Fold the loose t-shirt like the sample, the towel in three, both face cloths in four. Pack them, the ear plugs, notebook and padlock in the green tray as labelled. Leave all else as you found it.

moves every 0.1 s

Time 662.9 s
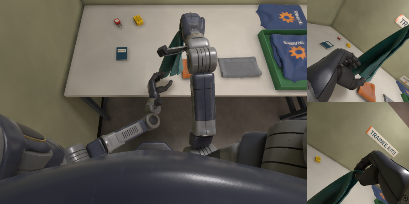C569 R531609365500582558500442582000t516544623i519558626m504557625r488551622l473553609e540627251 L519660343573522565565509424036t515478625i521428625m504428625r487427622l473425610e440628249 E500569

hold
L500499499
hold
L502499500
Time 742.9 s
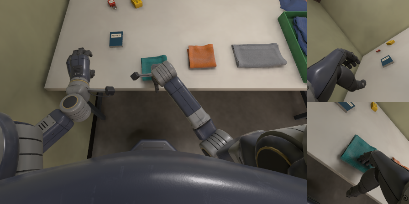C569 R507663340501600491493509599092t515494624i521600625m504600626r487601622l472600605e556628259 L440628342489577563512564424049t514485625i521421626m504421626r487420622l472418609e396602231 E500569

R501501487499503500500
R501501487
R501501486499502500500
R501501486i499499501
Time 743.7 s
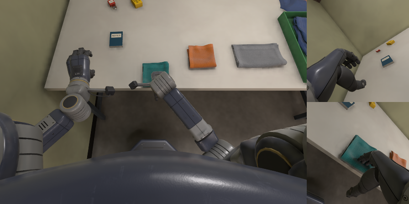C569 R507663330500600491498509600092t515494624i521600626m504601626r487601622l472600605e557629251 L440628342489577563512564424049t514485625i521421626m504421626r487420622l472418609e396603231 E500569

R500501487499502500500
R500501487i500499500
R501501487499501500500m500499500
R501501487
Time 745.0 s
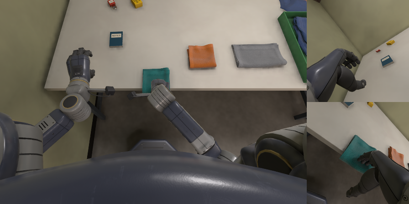C569 R506664322500600495501505600091t515494624i522599625m504599625r487601622l472600605e559629242 L440628342489577563512564424049t514485625i521421626m504421626r487420622l472418609e396603231 E500569

R501502497512500501500i500499500m500499500r500499500l500499501
R502502499513500501500r500498500l500500501
R501502500514500500500t500501500m500499500l500498501
R501502500514500500500r500498500l500498501
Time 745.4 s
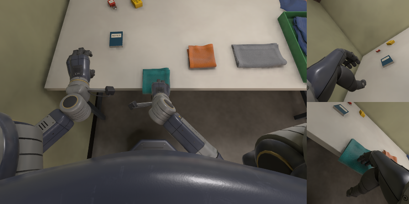C569 R507665322500599515501485599089t515495624i522598625m504598625r487598622l472599605e562627233 L440628342489577563512564424049t514485625i521421626m504421626r487420622l472418609e396603231 E500569

R501502499514500500500t500505501i499497500m500498500r500494500l500495502
R501502500514500500500t500503500m500497500r500498500l500501500
R500503501513500500500t500507501i500496501r500496500l500497502
R500503502513500500500t500500499i500498500m500497500r500500501l500499500
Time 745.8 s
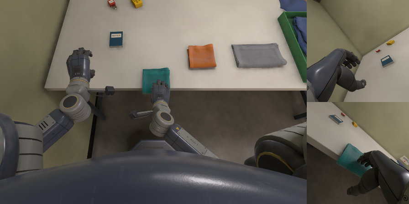C569 R507665324501594535501465594081t515499625i521595626m504596625r488594622l472597606e564625227 L440628342489577563512564424049t514485625i521421626m504421626r487420622l472418609e396603231 E500569

R501503503514500500500t500502500i500498500r500495500l500494502
R501503504514500500500t500509501i500494500m500497500r500499500l500499500
R501504504514500500500t500502500i500501500m500499500l499503499
R501504505514500500500t500508500i500497500m500497500r500500499l499503499
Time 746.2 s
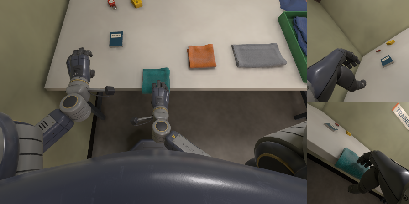C569 R507667326501584554501446584071t515505625i521591626m504593625r488592622l473590609e565625225 L440628342489577563512564424049t514485625i521421626m504421626r487420622l472418609e396603231 E500569

R501504506514500501500t500497499i500500499m500498500r500499500
R501505507514500501500t500502500i500498500m500498500r500497500l500499500
R500505508513500500500t501511499i500493500m500494500
R500505510513500500500t500501500i500498500m500499500r500497500l500499500
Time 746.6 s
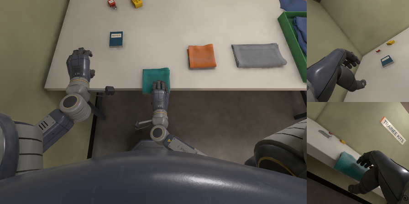C569 R507669330501572570501430572065t515509625i521588626m504589625r488590622l473588609e565626229 L440628342489577563512564424049t514485625i521421626m504421626r487420622l472418609e396603231 E500569

R501505511514500500500t500509499i500493500m500496500
R501505510513500500500t500496500i500499500r500497500
R501501507510500500500i500499500
R500496504507500500500t500496500m500498500r500497500l499502499
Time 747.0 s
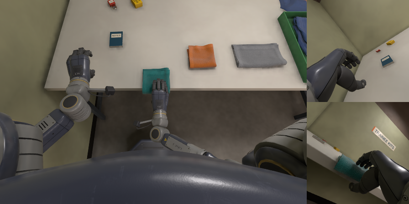C569 R507670335501557582500418557060t515510625i521584626m504586625r488587622l473585610e563628236 L440628342489577563512564424049t514485625i521421626m504421626r487420622l472418609e396603231 E500569

R501490502504500500500l499501499
R501485501502500500500t500503500i500497500m500496500r500496500
R501485500t500504500i500498500m500499500r500494500l499497499
R501486499t500512499i500494500m500497500
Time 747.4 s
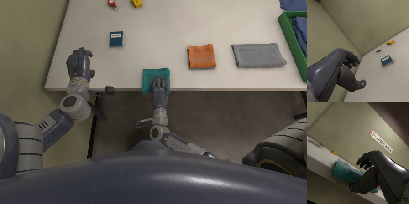C569 R507664336501554584500416554057t515511625i521583626m504583625r488582622l473583611e564627235 L440628342489577563512564424049t514485625i521421626m504421626r487420622l472418609e396603231 E500569

R501489499t500501500i500499500m500499500r500496500l499501498
R501492499t500510499i500494500m500495500r500496500l500497499
Rt500497500i500499500m500498500r500501500l500501500
R500498499
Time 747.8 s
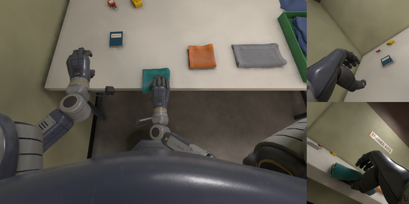C569 R507661336501554584500416554045t515519624i521578626m504579625r488578622l473580609e564627234 L440628342489577563512564424049t514485625i521421626m504421626r487420622l472418609e396603231 E500569

Rl500502500
hold
hold
R501501498t500502500i500499500r500494500l500494500
Rt500509499i500495499m500498499
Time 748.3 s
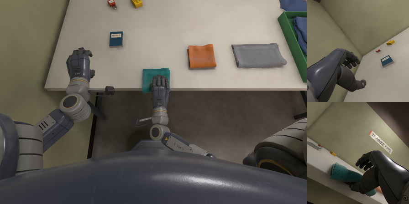C569 R507661336501554584500416554050t515514624i521579626m504580625r488579622l472581609e564627234 L440628342489577563512564424049t514485625i521421626m504421626r487420622l472418609e396603231 E500569

R501501498t500505500i500496500m500495500r500496500l500496500
R501501498501500501500t500504500i500495500r500497500l500497500
R500502498t500502500m500496500
R500501498t500503500i500495500m500495500r500496500l500496500
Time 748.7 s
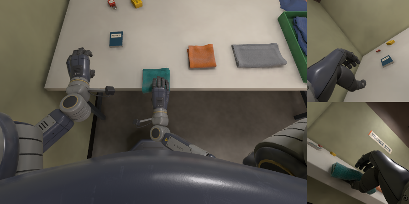C569 R507662335501553585501415553039t515520624i521573625m504575625r488573622l472575609e564627234 L440628342489577563512564424049t514485625i521421626m504421626r487420622l472418609e396603231 E500569

R501501498t500503500m500495500
R501502498t500503500i500495500m500496500r500495500l500495500
R501502498t500503500m500495500
R501501498t500503500i500495500m500496500r500495500l500495500
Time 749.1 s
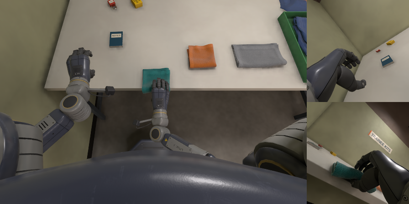C569 R507663335501553585501415553030t515524624i521567625m504569625r488568622l472570609e564627234 L440628342489577563512564424049t514485625i521421626m504421626r487420622l472418609e396603231 E500569

R501501498t500503500m500496500
R501502498t500504500i500495500m500495500r500495500l500496500
R500502498r500497500
R500501498t499504500i500496500m500495500r500496500l500495500
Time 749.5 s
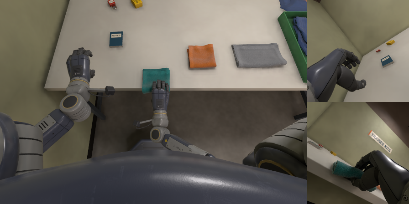C569 R507664334501553585501415553020t516527624i521562625m504563625r488563622l472565610e564627234 L440628342489577563512564424049t514485625i521421626m504421626r487420622l472418609e396603231 E500569

R501501498t499504500r500497500
R501501498t500504500i500495500m500495500r500495500l500495500
R501501498501500500500t500504500
R501502498t500505500i500494500m500495500r500495500l500494500
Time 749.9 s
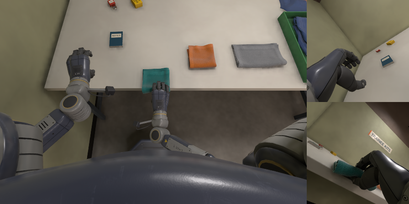C569 R507664334501553585501415553013t515531624i521558626m504558625r488558622l472560610e564627235 L440628342489577563512564424049t514485625i521421626m504421626r487420622l472418609e396603231 E500569

Rt500505500i500494500m500495500r500495500l500494500
R500501498t500506500i500493500m500495500r500495500l501494500
Rt500503499i500491498m500494499r500494500l501494500
Ri500491498m500494499r500494500l500495500
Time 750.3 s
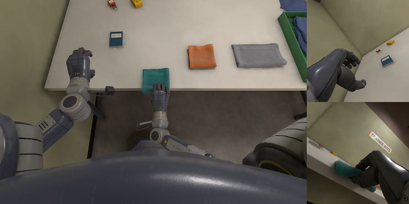C569 R507665333501553585501415553010t515530626i521554627m504554626r488552622l472553610e564627235 L440628342489577563512564424049t514485625i521421626m504421626r487420622l472418609e396603231 E500569

Ri500495499m500493499r500494499
Rm500494499
Rt501518496i499492497m500497498
Rt502529491i498485494m500495496
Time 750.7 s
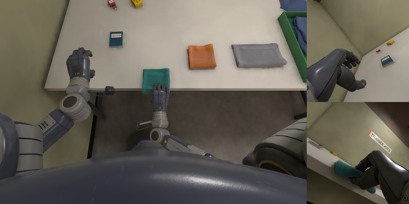C569 R507665333501553585501415553008t515528625i521552626m504550626r487548622l472549610e564627235 L440628342489577563512564424049t514485625i521421626m504421626r487420622l472418609e396603231 E500569

Rt503536486i498481492m501493495
hold
Rm501491495
hold
hold
Rt504534486
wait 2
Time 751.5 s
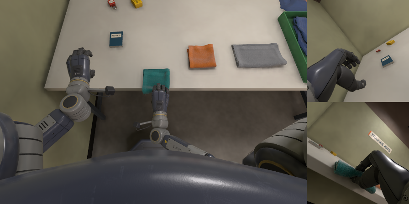C569 R507665333501553585501415553006t514531625i520551626m505551626r487548622l472549610e564627235 L440628342489577563512564424049t514485625i521421626m504421626r487420622l472418609e396603231 E500569

R501495500498500500500
R501490502496500500500
R501486504494500500500
R501482505493500500500
